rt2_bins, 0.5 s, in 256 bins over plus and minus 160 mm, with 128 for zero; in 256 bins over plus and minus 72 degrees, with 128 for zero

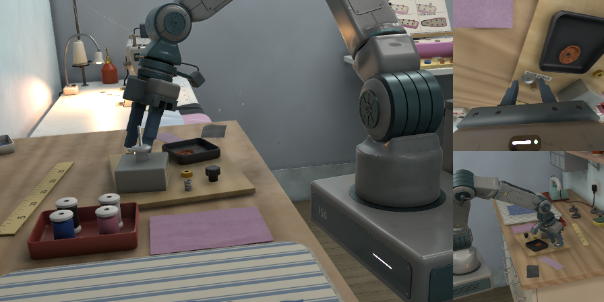R 485 -180 34, 36 15 -92, -38 93 0, 42. Camera 609 788 310, -27 -91 -30, -95 30 -5

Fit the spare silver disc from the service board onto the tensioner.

0 128 128 123 128 128 128 157
